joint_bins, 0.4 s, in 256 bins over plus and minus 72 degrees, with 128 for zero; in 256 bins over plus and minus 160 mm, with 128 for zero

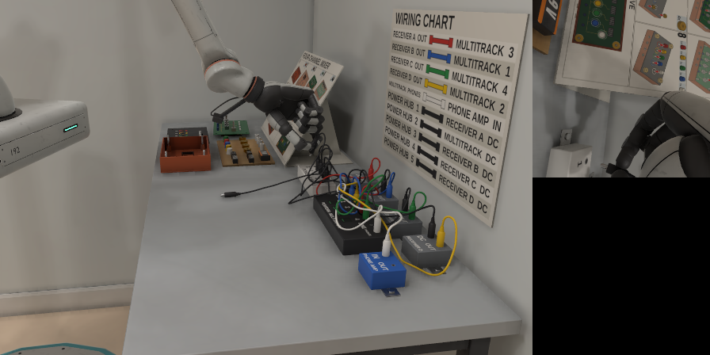R joints -47 48 103 -148 40 86, 633 428 83, 68 -31 -67, 43 90 1, 0, tips 25 54 155, 26 79 157, 9 64 89, -14 61 79, -31 59 72. Torso joints 589. Base. Camera 754 -726 422, -20 92 -34, 98 21 0

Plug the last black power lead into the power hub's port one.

129 131 124 127 127 129 0 128 127 128 128 129 128 128 128 128 128 128 128 128 128 128 128 128 128 128
